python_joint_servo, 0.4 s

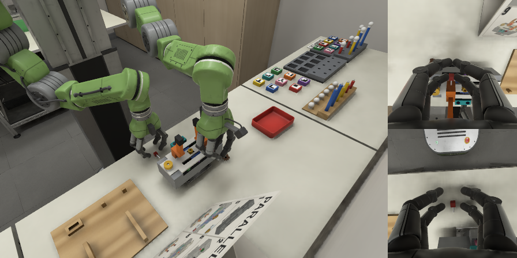R joints -33 -13 30 91 128 137 73, 370 -8 22, 0 0 -100, 3 100 0, 32, tips 18 -24 147, 18 24 146, -18 24 147, -18 -24 146. L joints -13 12 52 40 135 126 -122, 586 84 110, 5 0 -100, 0 -100 0, 0, tips 18 8 144, 18 -8 145, -18 -14 147, -18 10 147. Torso joints 746. Base. Camera 857 -203 582, -56 45 -69, 66 75 -6
right.servo_j([-0.582, -0.233, 0.518, 1.590, 2.235, 2.393, 1.278])
right.gripper.move(0.032)
right.move_thumb(0.018, -0.024, 0.147)
right.move_index(0.018, 0.024, 0.146)
right.move_middle(-0.018, 0.024, 0.147)
right.move_ring(-0.018, -0.024, 0.146)
left.servo_j([-0.226, 0.201, 0.905, 0.704, 2.357, 2.200, -2.122])
left.gripper.move(0.000)
left.move_thumb(0.018, 0.008, 0.144)
left.move_index(0.018, -0.008, 0.145)
left.move_middle(-0.018, -0.014, 0.147)
left.move_ring(-0.018, 0.010, 0.147)
torso.move(0.746)
base.move(0.000, 0.000, 0.000)

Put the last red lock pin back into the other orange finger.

right.servo_j([-0.582, -0.227, 0.492, 1.591, 2.263, 2.354, 1.305])
right.gripper.move(0.033)
left.servo_j([-0.225, 0.200, 0.906, 0.704, 2.357, 2.201, -2.123])
left.move_thumb(0.018, 0.000, 0.142)
left.move_index(0.018, 0.002, 0.141)
left.move_middle(-0.018, 0.002, 0.140)
left.move_ring(-0.018, -0.005, 0.140)
